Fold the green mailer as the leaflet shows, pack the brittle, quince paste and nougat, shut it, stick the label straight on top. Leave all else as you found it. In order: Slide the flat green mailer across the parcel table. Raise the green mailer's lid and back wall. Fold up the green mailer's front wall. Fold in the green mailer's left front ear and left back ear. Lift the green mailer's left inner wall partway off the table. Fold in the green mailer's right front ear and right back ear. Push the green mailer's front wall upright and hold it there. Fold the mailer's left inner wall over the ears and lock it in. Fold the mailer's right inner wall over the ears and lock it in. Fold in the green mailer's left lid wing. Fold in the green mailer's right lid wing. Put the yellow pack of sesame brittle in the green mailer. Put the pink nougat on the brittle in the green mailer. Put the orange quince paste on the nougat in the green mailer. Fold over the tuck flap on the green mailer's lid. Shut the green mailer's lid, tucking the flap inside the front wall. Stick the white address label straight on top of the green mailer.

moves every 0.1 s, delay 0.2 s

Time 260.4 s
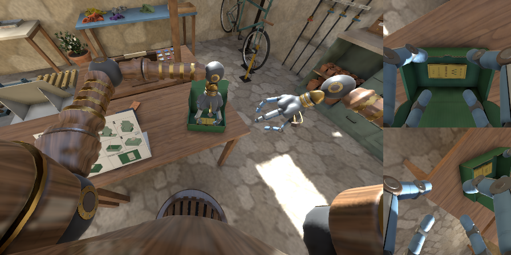C556 R596634357453587517466465587080t500450679i550500679m500550679r451500679e673576250 L524646371500600500424501435097t500559679i558500679m500442678r442500679e420570360

hold
L499499498
hold
hold
L498500499
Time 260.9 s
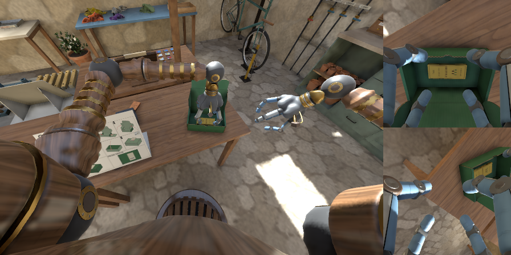C556 R596634357453587517466465587080t500450679i550500679m500550679r451500679e673576250 L524646371500600500424500435097t500559679i558500679m500442678r442500679e420570360

hold
hold
L477500497500504500500e481497496
L454502495500508500500e459497490
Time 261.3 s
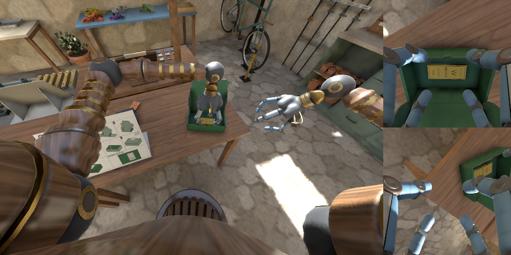C556 R596634357453587517466465587080t500450679i550500679m500550679r451500679e673576250 L524646371500600500424500435097t500559679i558500679m500442678r442500679e420570360

L444502495500509500500e451499486
L445502495500509500500e451501483
L448502497500509500500e453500481
L450502500500509500500e458499480
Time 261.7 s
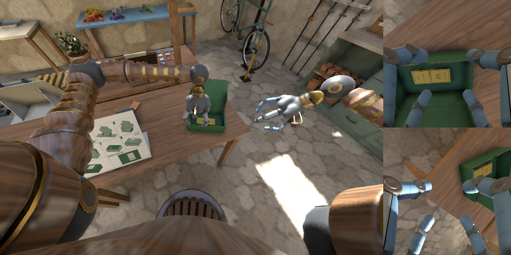C556 R596635357453587517466465587080t500450679i550500679m500550679r451500679e673576250 L505648369500600500417500444097t500559679i558500679m500442678r442500679e405569356

L451502505499508501500e462497480
L452501511499508501500e466497480
L455501518500509500500e471498481
L457501524500509500500e476498483
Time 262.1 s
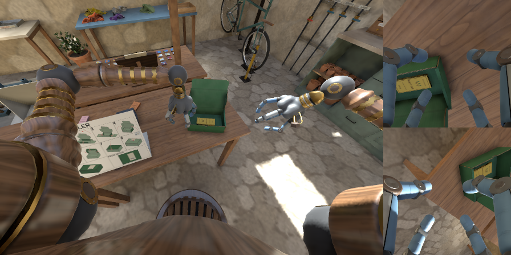C556 R597635357453587517466465587080t500450679i550500679m500550679r451500679e673576250 L484649371500600500410501456097t500559679i558500679m500442678r442500679e385569346

L459500529500509501500e481497486
L460500532500509501500e484497488
L460500533500508501500e487496490
L458499532501508500500e487499489
